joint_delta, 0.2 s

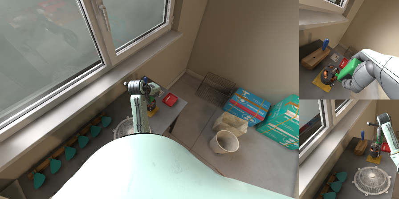R joints 0 11 121 -28 -104 35, 569 -78 263, 1 0 -100, 66 -75 0, 35, tips 20 28 149, 32 83 150, 9 83 150, -13 51 67. Torso joints 766. Base. Head -8 56. Camera 99 -9 935, 56 -7 -83, -13 -99 0

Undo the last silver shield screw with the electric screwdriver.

R500496494501506503485t503538487i497480494m498481493r500500500 B500500500 E499500
